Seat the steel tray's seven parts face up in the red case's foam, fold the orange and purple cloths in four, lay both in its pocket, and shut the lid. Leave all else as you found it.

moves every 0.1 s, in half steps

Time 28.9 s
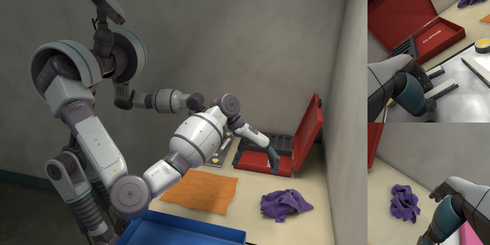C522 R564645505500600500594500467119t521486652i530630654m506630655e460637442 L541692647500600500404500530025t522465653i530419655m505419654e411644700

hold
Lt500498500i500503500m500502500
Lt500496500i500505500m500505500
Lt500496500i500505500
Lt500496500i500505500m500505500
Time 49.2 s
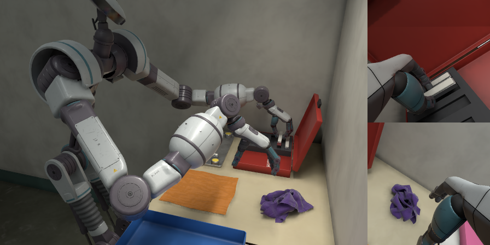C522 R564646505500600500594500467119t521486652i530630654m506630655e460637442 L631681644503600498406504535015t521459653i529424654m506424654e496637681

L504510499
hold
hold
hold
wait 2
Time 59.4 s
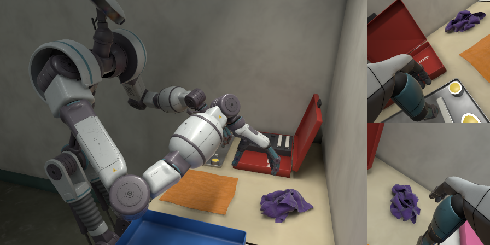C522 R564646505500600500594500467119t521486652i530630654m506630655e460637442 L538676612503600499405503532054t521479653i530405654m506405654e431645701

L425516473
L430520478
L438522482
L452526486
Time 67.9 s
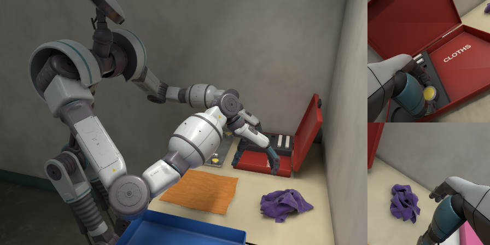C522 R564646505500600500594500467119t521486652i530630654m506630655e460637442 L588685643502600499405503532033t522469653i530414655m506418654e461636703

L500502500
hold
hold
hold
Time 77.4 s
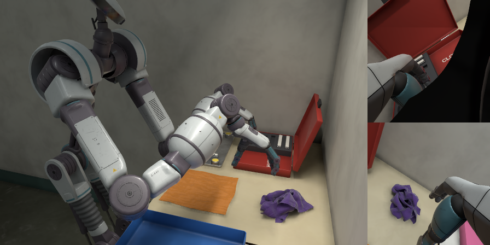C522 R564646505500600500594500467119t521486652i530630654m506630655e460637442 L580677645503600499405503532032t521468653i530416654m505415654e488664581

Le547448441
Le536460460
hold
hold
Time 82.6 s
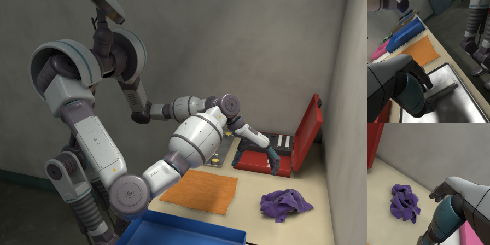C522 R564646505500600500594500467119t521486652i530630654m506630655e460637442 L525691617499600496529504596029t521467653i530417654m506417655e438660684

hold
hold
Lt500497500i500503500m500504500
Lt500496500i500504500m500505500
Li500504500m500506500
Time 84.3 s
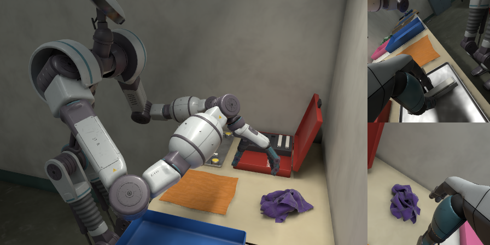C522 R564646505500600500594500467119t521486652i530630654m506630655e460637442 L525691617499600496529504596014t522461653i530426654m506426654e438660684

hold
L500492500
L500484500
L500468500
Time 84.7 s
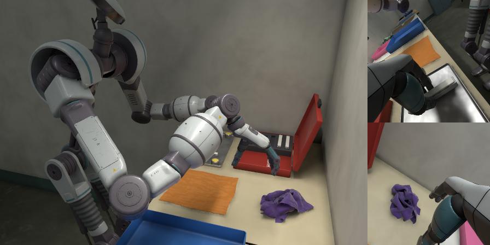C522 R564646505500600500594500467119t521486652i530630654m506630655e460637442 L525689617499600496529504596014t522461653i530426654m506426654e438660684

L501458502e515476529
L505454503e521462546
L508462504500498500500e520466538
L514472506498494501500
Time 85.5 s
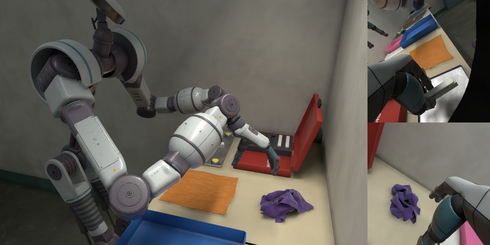C522 R564646505500600500594500467119t521486652i530630654m506630655e460637442 L534678620499600495513505599014t522461653i530426654m506426654e445653691

L566490523499466498500
L575490525499464498500e520510483
L575492525500462500500e521512481
L579492526502460499500
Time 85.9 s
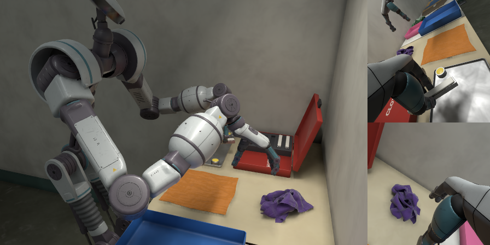C522 R564646505500600500594500467119t521486652i530630654m506630655e460637442 L549676625500600495488505599014t522461653i530426654m506426654e449655688

L580494528501458497500
L580494528501460497500
L575498525499462498500
L570498524501466497500
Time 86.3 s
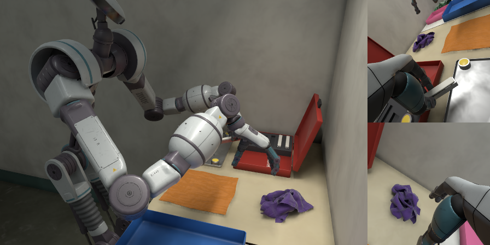C522 R564646505500600500594500467119t521486652i530630654m506630655e460637442 L565675630501600495462505592014t522461653i530426654m506426654e455656685

L568500523501468497500e528508481
L568500523501470497500e529508480
L567500521501470497500e531506480
L568500523502470499500
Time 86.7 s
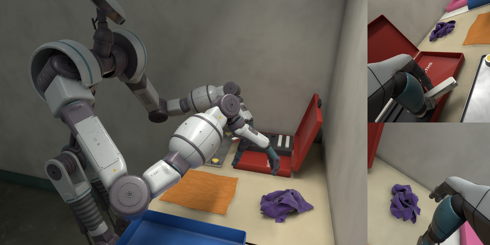C522 R564646505500600500594500467119t521486652i530630654m506630655e460637442 L579675635502600496443505582014t522461653i530426654m506426654e461657681

L570500522501470497500
L570502524499472498500
L570504522499472498500
L570502522502472499500
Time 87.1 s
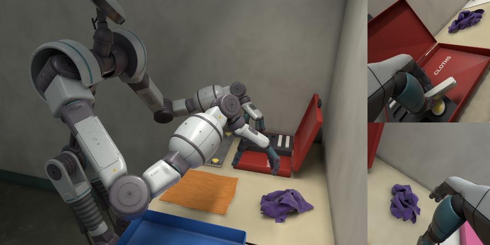C522 R564646505500600500594500467119t521486652i530630654m506630655e460637442 L593675639503600496428505569014t522461653i530426654m506426654e469656678

L567504521502472499500
L567502521501472497500e538500474
L565504520501472497500e537502470
L562504518501474497500
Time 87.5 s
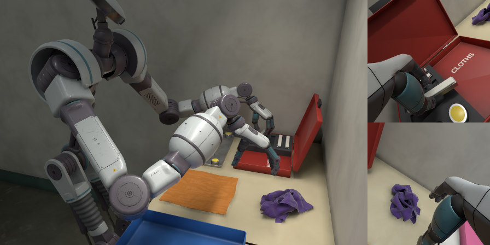C522 R564646505500600500594500467119t521486652i530630654m506630655e460637442 L607676644503600497416504554014t522461653i530426654m506426654e477656673

L560506517502476499500
L557508514502476499500
L550508512502478499500
L540516508501482497500
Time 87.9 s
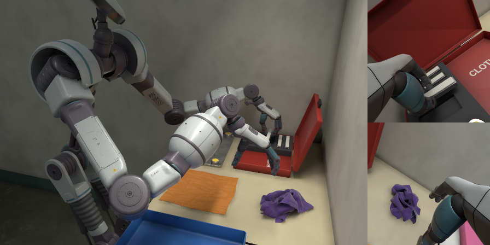C522 R564646505500600500594500467119t521486652i530630654m506630655e460637442 L618677647503600498408504540014t522461653i530426654m506426654e485655669

L529522506501486497500
L518524503502490499500
L511514501
L504506501
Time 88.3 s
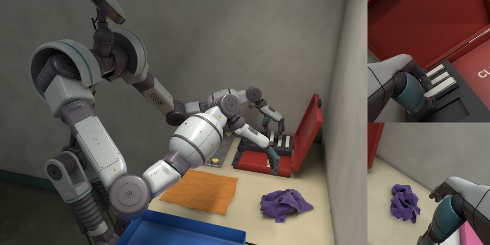C522 R564646505500600500594500467119t521486652i530630654m506630655e460637442 L621681647504600498406504535014t522461653i530426654m506426654e487655666

hold
L500500500499500498500
hold
hold
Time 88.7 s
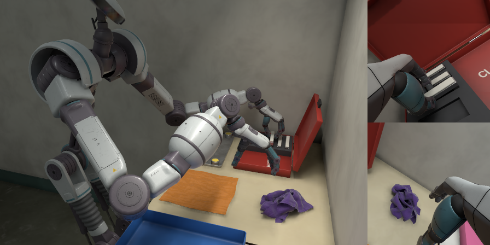C522 R564646505500600500594500467119t521486652i530630654m506630655e460637442 L622681647505600498406505535014t522461653i530426654m506426654e486655666

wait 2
L502502499
L504504499500502500500
L504504501500504500500i500510497m500508497
L504506501500506500500
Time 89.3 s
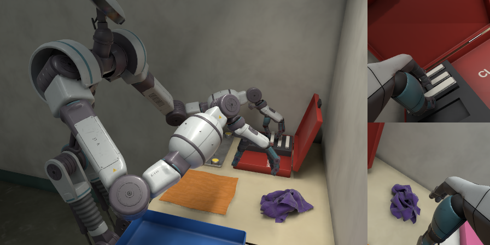C522 R564646505500600500594500467119t521486652i530630654m506630655e460637442 L622682647505600498407505536014t522461653i530426654m506426654e487655666

L504508501
L502510499
L500510500
L498510501
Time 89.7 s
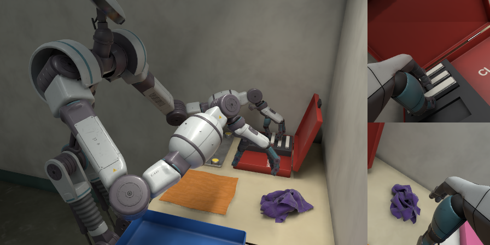C522 R564646505500600500594500467119t521486652i530630654m506630655e460637442 L623683647505600498407505537014t522461653i530426654m506427655e487655665

L500512500
L500516500
L502516499
L502502499
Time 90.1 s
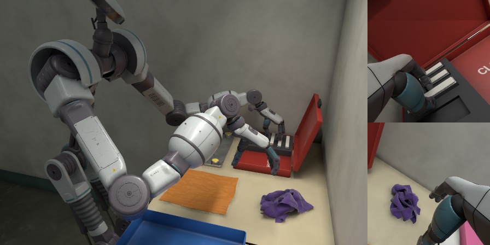C522 R564646505500600500594500467119t521486652i530630654m506630655e460637442 L622685647505600498407505537014t522461653i530426654m506427654e487655665

L502500499
hold
hold
hold
hold
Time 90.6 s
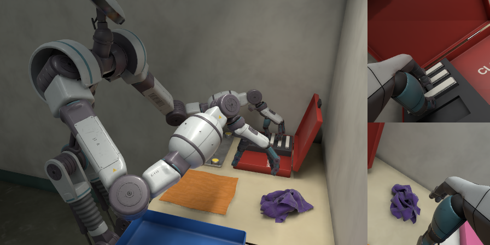C522 R564646505500600500594500467119t521486652i530630654m506630655e460637442 L622685647505600498407505537014t522461653i530426654m506427654e487655665

Lt500487496i499507497m501506497
L500500500t500495499i500502499m500502499
Lt500501500i500499500m500499500
hold
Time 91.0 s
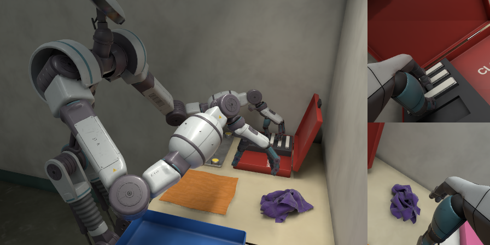C522 R564646505500600500594500467119t521486652i530630654m506630655e460637442 L622684647505600498407505537017t522464653i530425654m506427654e487655665

Li500499500m500499500
Lt500500499i500499500m500498500
Lt500502499i500497500m500496500
Li500497500m500495500
Lt500502500m500495501
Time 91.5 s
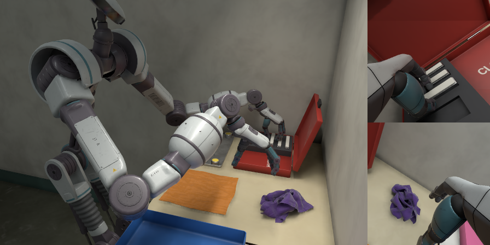C522 R564646505500600500594500467119t521486652i530630654m506630655e460637442 L622684647505600498407505537021t522465652i530423654m506425653e487655665

Lt500500501m500495501
hold
Lt500498500m500495502
L500500500
Lm499495502
hold
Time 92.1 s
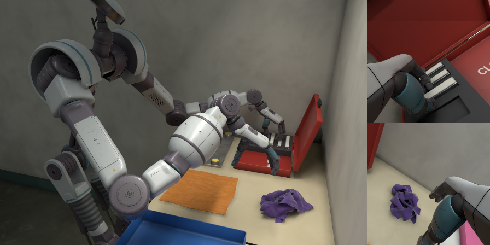C522 R564646505500600500594500467119t521486652i530630654m506630655e460637442 L622684647505600498407505537022t522464653i530422654m505422654e487655666

Lm499496502
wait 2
L500496500
L500490500
L501482502501500502500
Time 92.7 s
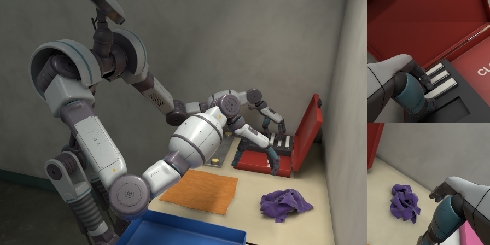C522 R564646505500600500594500467119t521486652i530630654m506630655e460637442 L622683647505600498407505537023t522464653i530422654m505419656e487655666

L495480504501498504500m501501499
L485484507502498508500i500499500m501500498
L478492509502498508500
L480500508502498506500m500500499
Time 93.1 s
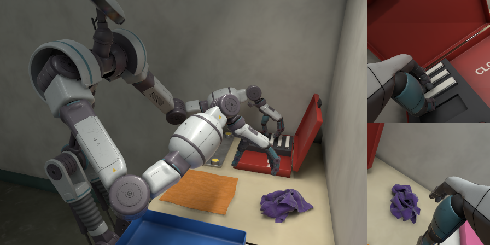C522 R564646505500600500594500467119t521486652i530630654m506630655e460637442 L619680649501600500407501536024t522464653i530421654m506419654e487654668

L485504507i500499500
L492506502
L496502501
Li500499501
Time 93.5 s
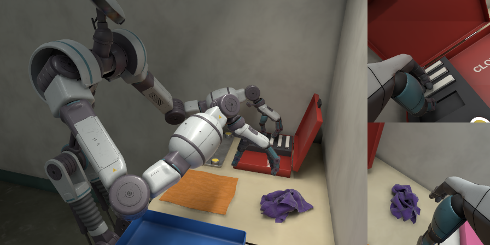C522 R564646505500600500594500467119t521486652i530630654m506630655e460637442 L617680649500600500407500536024t522464653i530420654m506420654e486654669

L500502500
Li499499501
hold
hold
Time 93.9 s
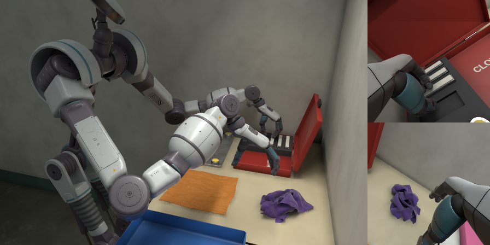C522 R564646505500600500594500467119t521486652i530630654m506630655e460637442 L617680649500600500407500536024t522464653i529419655m506420654e486654669

hold
Li500501500
L500506500
L500510500
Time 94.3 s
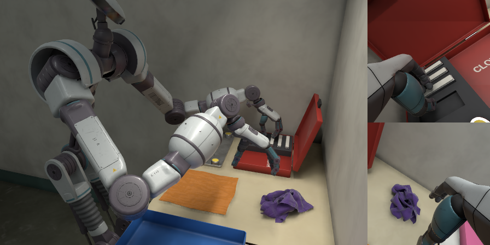C522 R564646505500600500594500467119t521486652i530630654m506630655e460637442 L617681649500600500407500536024t522464653i529420655m506420654e486654668

L500512500i500500499
L501512502i501500499
L498512501
L498514501
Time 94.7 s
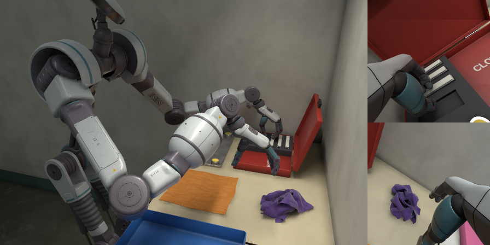C522 R564646505500600500594500467119t521486652i530630654m506630655e460637442 L617682649500600500407500536024t522464653i530420654m506420654e485654668

L500514500
L500516500
L498520501i500500501m500500501
L498524501
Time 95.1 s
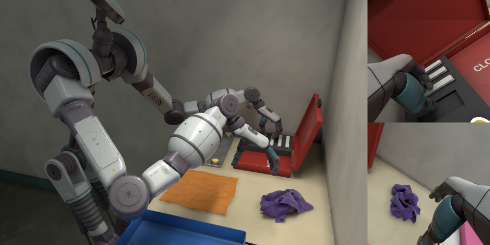C522 R564646505500600500594500467119t521486652i530630654m506630655e460637442 L618682649501600499407501535023t522464653i530421654m506420654e485655668

L498526501
L498530501
hold
R504502501 L503504501500500500500i499498501m500498501
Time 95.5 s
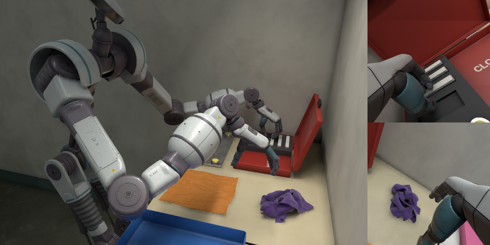C522 R564646504500600500594500467119t521486652i530630654m506630655e460637442 L618682649502600498407503535022t522464653i530421654m506421654e485655668

hold
Li499497502m500498501
Li500497501
hold
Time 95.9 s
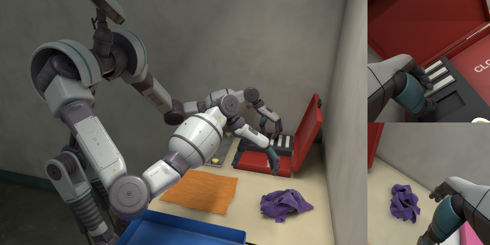C522 R564646505500600500594500467119t521486652i530630654m506630655e460637442 L618682649503600498407503535024t522464653i529421655m506419655e484655668

R501502502
Lt499501501i500496501m500498500
L502498499t499505501i500492501m500494500
L500490500t500508500i500487500m501489500
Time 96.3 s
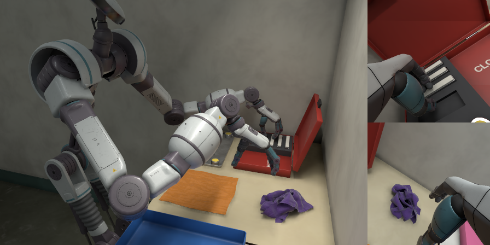C522 R564646505500600500594500467119t521486652i530630654m506630655e460637442 L618682649502600498407503535030t521467654i530416656m506416655e484655668

L494478502t500510500i500483500m500489500
L486468502i500493499m500494500
L470472505i500499500
L452484509
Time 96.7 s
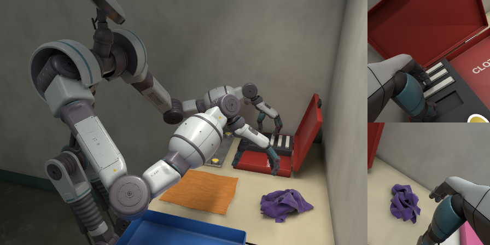C522 R564646505500600500594500467119t521486652i530630654m506630655e460637442 L614677650502600499407502535048t521475653i530406655m506407655e483654670

L433492514501500502500i500502500
L420494519
L406494521e418518527
L396496522501498502500e409520524
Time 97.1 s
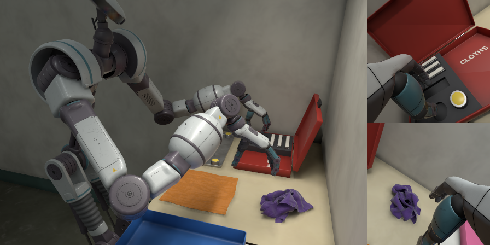C522 R564646505500600500594500467119t521486652i530630654m506630655e460637442 L597675654502600499406502535047t521476653i530408655m506408655e469657676

L394496523e407516523
L393500525e404512521
L396500524e407510518
L400502523501500504500e410508513
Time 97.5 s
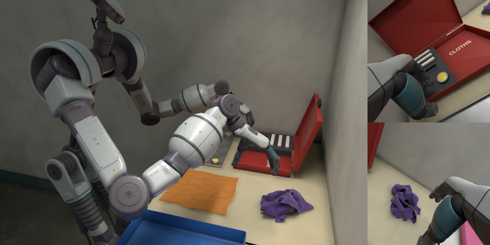C522 R564646505500600500594500467119t521486652i530630654m506630655e460637442 L576675659502600500406502534047t521476653i530408655m506408655e449661680

L404504521
L405504523501498502500
L403508524
L401512525
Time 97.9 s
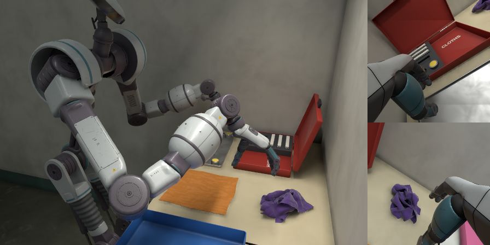C522 R564646505500600500594500467119t521486652i530630654m506630655e460637442 L557675664502600500406502533047t521476653i530408655m506408655e430662682

L405514523e403502490
L408518522e405502484
L418522519499498503500
L426524517
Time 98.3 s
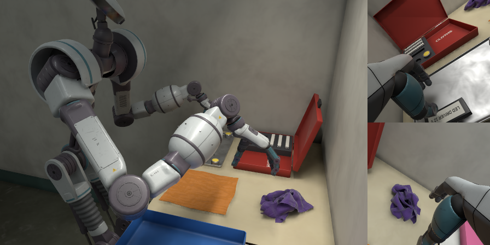C522 R564646505500600500594500467119t521486652i530630654m506630655e460637442 L539679668501600500405501532047t521476653i530408655m506408655e410662679

L441528512
L459532509
L476532505
L487524504
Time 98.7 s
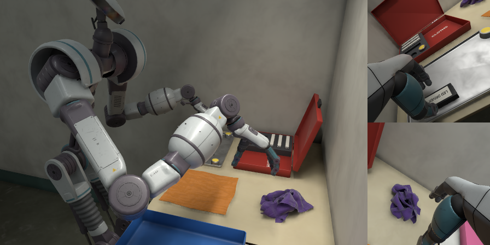C522 R564646505500600500594500467119t521486652i530630654m506630655e460637442 L531685670501600500405501532047t521476653i530408655m506408655e399661676

L494514502
hold
hold
hold
L500506500t500499500i500501500m500502500
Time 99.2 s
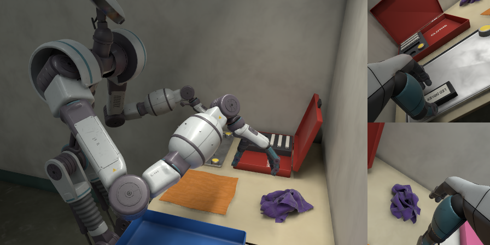C522 R564646505500600500594500467119t521486652i530630654m506630655e460637442 L530686670501600500405501532047t521476653i530408655m506408655e398661675

L500512500
L500518500501500497500
L500520500
L499520498499500498500
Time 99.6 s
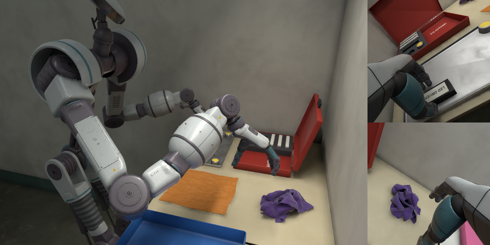C522 R564646505500600500594500467119t521486652i530630654m506630655e460637442 L530690670502600500405502533045t521475654i529409655m506409655e397662674

L499516498
L500508500499500498500
hold
Lt500501500
